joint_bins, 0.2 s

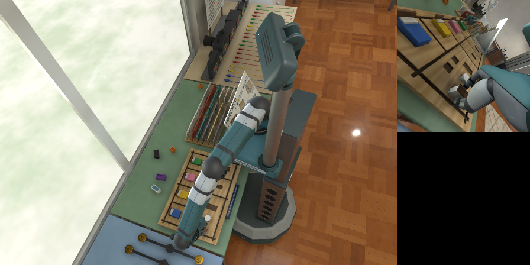R joints -82 86 52 80 161, 129 488 823, -20 -2 -98, 12 -99 -1, 8, tips 15 31 124, 16 63 125, 7 45 63. Torso joints 797. Base. Camera -177 719 2203, 37 -44 -82, -86 -49 -12

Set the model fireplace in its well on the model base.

129 119 139 125 127 35 128 124 128 128 132 128 128 128 129 128 128 128 128
